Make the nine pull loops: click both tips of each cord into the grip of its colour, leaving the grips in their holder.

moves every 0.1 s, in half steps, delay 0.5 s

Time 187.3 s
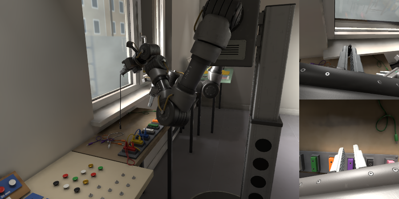C515 R496600560469595504516501599022e587572550 L464538514435548559567500574008e518566429

L547496558506520504500e573532557
L544496552508518503500e557522546
L540498548507518501500e524508528
L530500537505514502500e506500517
L516500521503508501500e500500509
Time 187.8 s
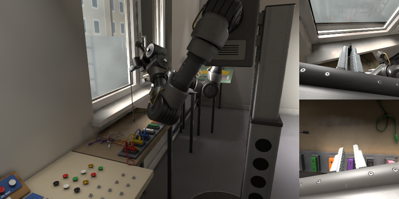C515 R496600560469595504516501599022e587572550 L475537528442541570577500564008e513564431

L506500508e499500503
Le500498500
hold
hold
hold
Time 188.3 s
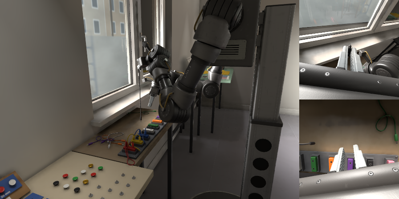C515 R496600560469595504516501599022e587572550 L484536540452536580586499552008e521567439

hold
hold
hold
hold
hold
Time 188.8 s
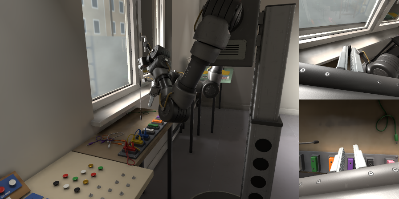C515 R496600560469595504516501599022e587572550 L485536541452536580586499551008e521567439

hold
hold
hold
hold
hold
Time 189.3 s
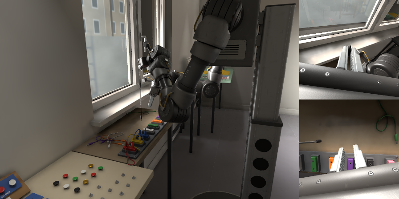C515 R496600560469595504516501599022e587572550 L485536541452536580586499551008e521567439

hold
hold
hold
hold
hold
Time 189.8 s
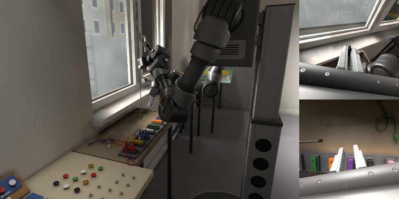C515 R496600560469595504516501599022e587572550 L485536541452536580586499551008e521567439

hold
hold
hold
hold
hold
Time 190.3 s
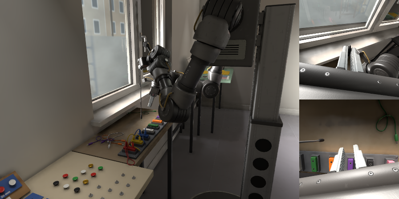C515 R496600560469595504516501599022e587572550 L485536541452536580586499551008e521567439

hold
hold
hold
hold
L500504500500498500500
